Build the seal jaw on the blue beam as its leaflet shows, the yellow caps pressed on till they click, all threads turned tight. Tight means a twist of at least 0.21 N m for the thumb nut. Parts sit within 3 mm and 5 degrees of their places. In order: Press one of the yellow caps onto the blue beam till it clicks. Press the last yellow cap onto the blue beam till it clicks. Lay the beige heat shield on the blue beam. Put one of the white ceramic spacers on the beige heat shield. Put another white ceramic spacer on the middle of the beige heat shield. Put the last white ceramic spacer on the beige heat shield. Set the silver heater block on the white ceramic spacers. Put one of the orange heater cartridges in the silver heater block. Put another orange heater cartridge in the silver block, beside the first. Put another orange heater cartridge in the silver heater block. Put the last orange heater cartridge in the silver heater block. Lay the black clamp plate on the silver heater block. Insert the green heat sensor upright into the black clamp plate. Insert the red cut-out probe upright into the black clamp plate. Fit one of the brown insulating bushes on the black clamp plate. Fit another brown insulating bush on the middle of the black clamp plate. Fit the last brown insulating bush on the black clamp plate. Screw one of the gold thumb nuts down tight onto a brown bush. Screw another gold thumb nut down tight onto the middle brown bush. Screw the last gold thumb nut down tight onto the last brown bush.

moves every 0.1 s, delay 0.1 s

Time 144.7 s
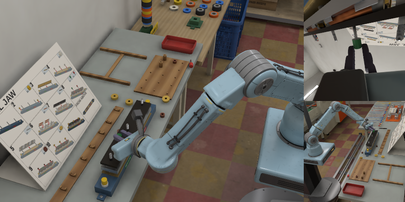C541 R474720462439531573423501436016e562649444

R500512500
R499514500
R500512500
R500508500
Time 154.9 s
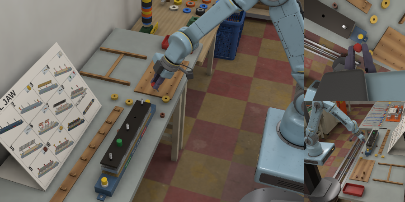C541 R501717514452587494471491595016e585618507

R481496471495512512500
R482497473496512512500
R482498473497513512500
R483500475497513513500
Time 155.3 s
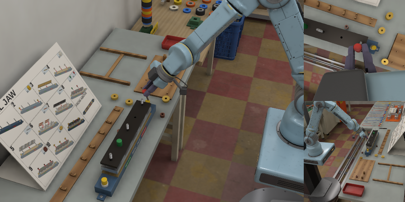C541 R493715503438579497488494599016e583619503

R484502477497513513500e485509497
R486505482498512512500e482511497
R489509485499510510500
R494510492500507507500
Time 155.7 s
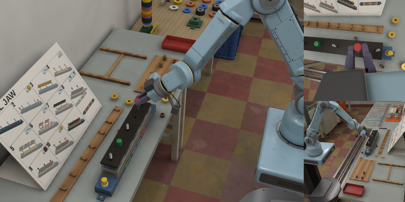C541 R486716492424564509511499599016e577622500

R498509496
R499505498500501502500
hold
hold
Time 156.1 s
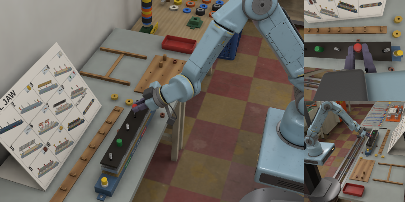C541 R484720489420559514517500599016e572625499

hold
R500501501
R500502501
R500503501499500500500
R500504500
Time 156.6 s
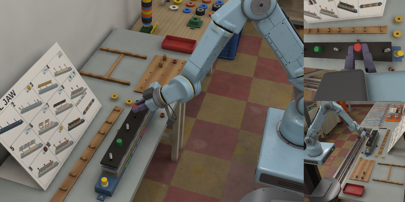C541 R484721489420559514517500599016e572626500

R500504500
R500504500
hold
hold
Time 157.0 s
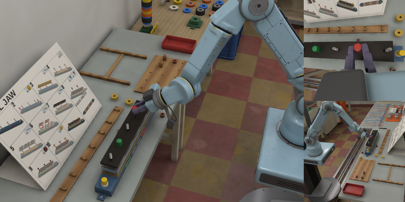C541 R484722490420559513517501599016e571626500

hold
R500507500
R500513500
R500514500
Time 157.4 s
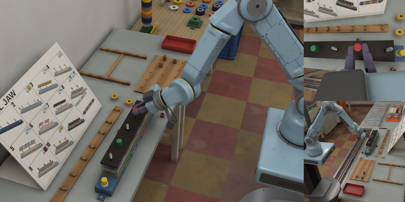C541 R484723490420559513517501599016e570627501

R500511500
R500508500
R500505500
hold
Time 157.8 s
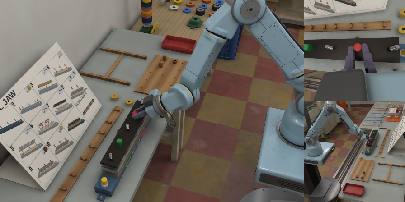C541 R484729490420559513517501599016e566630502

hold
R500501500500500500510
R500501500500500500507
hold
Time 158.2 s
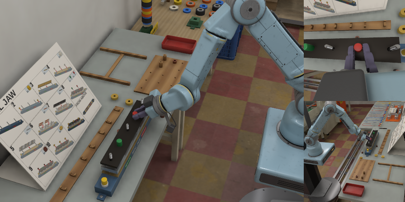C541 R484729490420559513517501599018e566631502

hold
R500499500
R500497499
R500493498
R501486499500499499500
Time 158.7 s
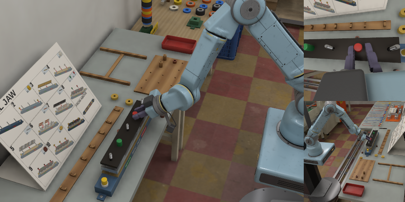C541 R484729490420559513517501599023e566630502

R502480501499497497500
R505482504499494494500
R508487506499491490503
R511492508499488487500
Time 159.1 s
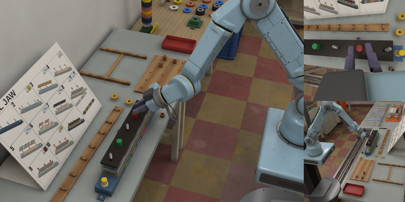C541 R485722490423563509513501599023e572625501

R513496509499487487500
R514499511500487486500
R514501511501487486500
R515503510502487486500
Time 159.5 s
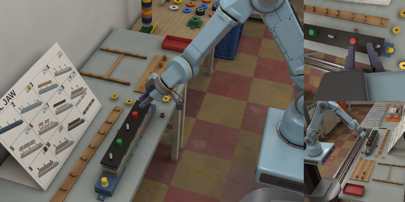C541 R490719494436577496494501600026e579621502

R516504512502487486500
R516505512503488486500
R516507513503488486500
R515509512504487487500
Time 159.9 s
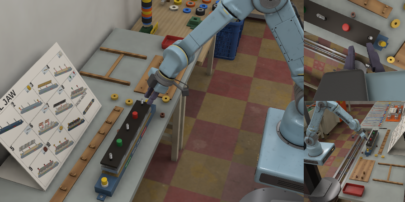C541 R497721499455588488475500597026e580620500

R515510513505487487500
R516512513506487487500
R515515513506487487500e488508496
R515520513506488487500
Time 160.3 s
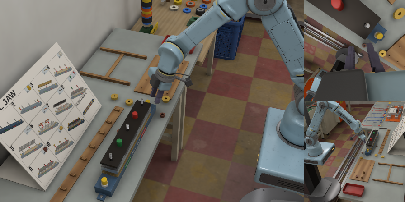C541 R504725505475596488457500590026e577622501

R513524512507488488500
R512528511507489490500
R509531508506490492500
R506528505505493494500
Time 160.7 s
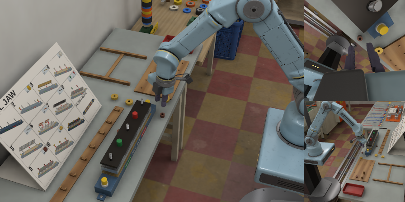C541 R509734510492600494443500582026e570627499

R503521503503496496500
R502511501
hold
hold
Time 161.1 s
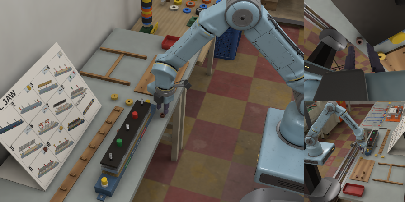C541 R511745512501600500435501576026e564632499

hold
R500504500
R500508500
R499511500
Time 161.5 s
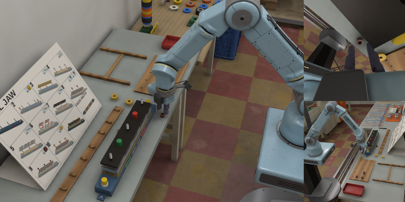C541 R512746512501600500435501576026e564632499

R500512501
R500511501
R499509502
R498505502
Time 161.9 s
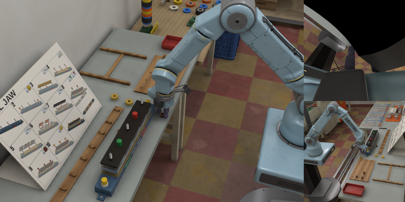C541 R511751512501600500435501576026e561635500

R498502501
hold
hold
R500500501500500500483
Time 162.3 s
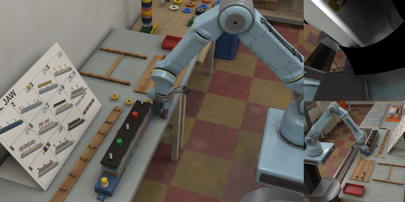C541 R511752512501600500436501576026e560636500

hold
hold
hold
hold
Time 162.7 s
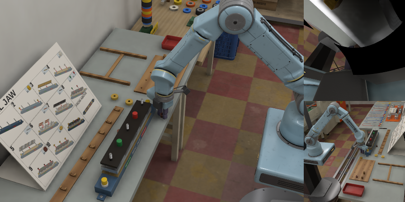C541 R511752513501600500436501576017e560636500

hold
R501499499
R504493495
R506485488500501500500
R503476479501503500500
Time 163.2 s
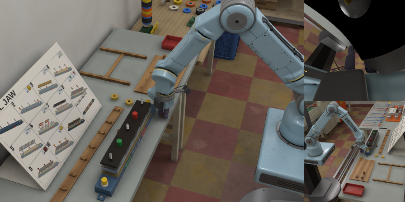C541 R512749511501600500436501577017e561635500

R498470471500505500500
R489468466500505500500
R480468466500505500500
R474471466500505500500
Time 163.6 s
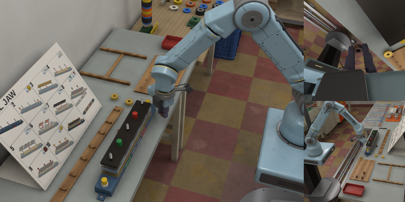C541 R509736498500600500441500581017e567629491

R471472467500505500500
R470474468500505500500
R467474468500505500500
R466477469500505500500
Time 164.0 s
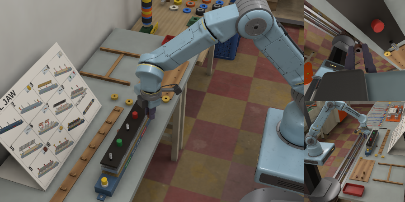C541 R499726486500600500447500585017e567629483

R466481470499505500500e484517482
R469486472499505500500
R472491475500504500500
R477500482500504500500
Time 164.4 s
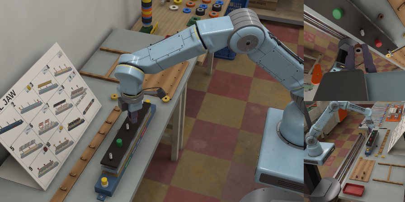C541 R483716471500600500454500589017e561636475

R483507487500503500500
R491510493
R497509497
R499505500
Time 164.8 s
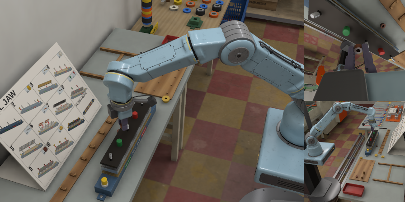C541 R477719466501600500457500590017e555644472

hold
R500500500
hold
R500500500500501500500 B500502500
B500510500
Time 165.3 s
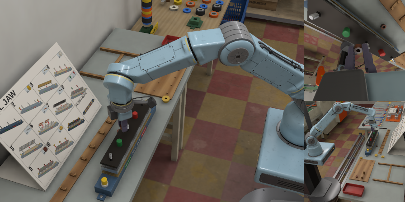C541 R477720466501600500457500590017e554644472

R500500499500500500500 B500524500
B500538500
B500546500
B500545500
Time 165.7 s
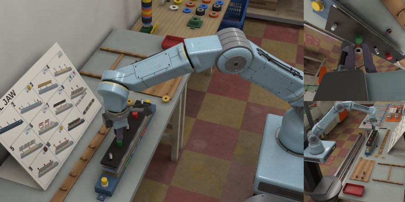C541 R473720454500600500458500591017e551644463

B500536500
B500521500
hold
hold
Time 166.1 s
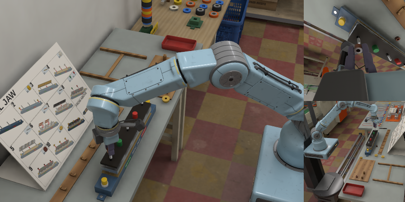C541 R468720441501600500458500591017e546644448

hold
hold
hold
hold
R500502500
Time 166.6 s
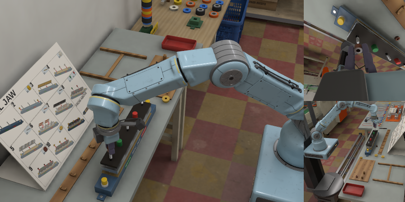C541 R468720442501600500458500591017e546644448

R500504500
R500505500
R499505500
R499506500
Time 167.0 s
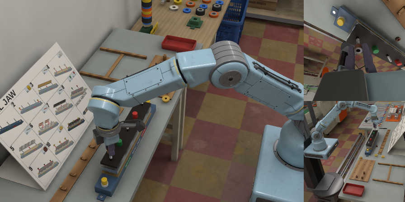C541 R468722442500600500458500591017e546644448

R500507500
R500509500
R500511500
R500515500
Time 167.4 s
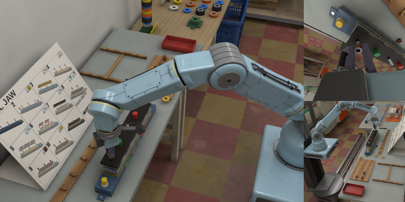C541 R468725442501600500458500591017e545646448

R500516500
R500513500
R500509500
hold
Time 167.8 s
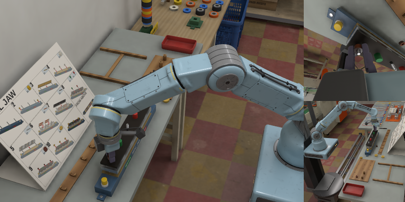C541 R468729442500600500458500591017e544647448

R500504500500500499500
hold
hold
R500501500500500500510
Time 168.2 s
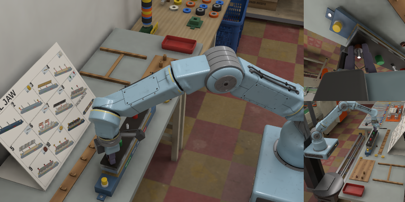C541 R468731442501600500458500591017e543648448

R500501500500500500507
hold
hold
R500500500
R500497499
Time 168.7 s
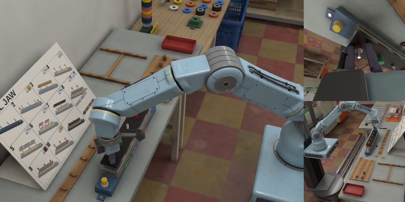C541 R468731442501600500458500591024e543648448

R500492499
R500480499
R500469501
R501462508501503498500
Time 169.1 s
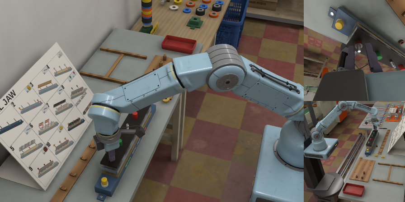C541 R468725442501600501458500591024e544647448

R501461517502506495500
R501467531502510492500
R502477542503513490503
R502488550503515489500
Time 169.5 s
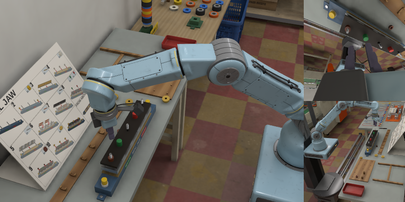C541 R469710452510599503469500595024e545644451

R502497551503515488500
R502508552502514488500
R502519549501513488500
R502530542500512490500
